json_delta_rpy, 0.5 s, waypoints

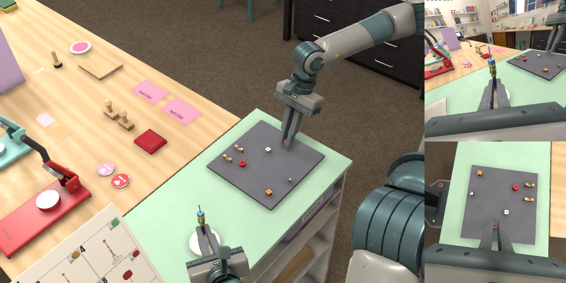R 537 -148 846, 1 32 -95, 100 -5 0, 12. L 497 240 867, 81 -47 -34, -51 -86 -1, 9. Base. Camera -4 624 1833, 52 -46 -72, -73 -68 -8

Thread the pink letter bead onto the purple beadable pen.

{"right": {"position": {"x": -10.2, "y": 113.6, "z": 90.0}, "rotation": {"roll": -0.1, "pitch": -0.1, "yaw": 0.1}, "grip": 0.00}, "left": {"position": {"x": 0.1, "y": 0.6, "z": -0.4}, "rotation": {"roll": -0.1, "pitch": 0.2, "yaw": -0.2}, "grip": 0.00}, "base": {"forward": 0.0, "left": -0.2, "turn_left": 0.0}}
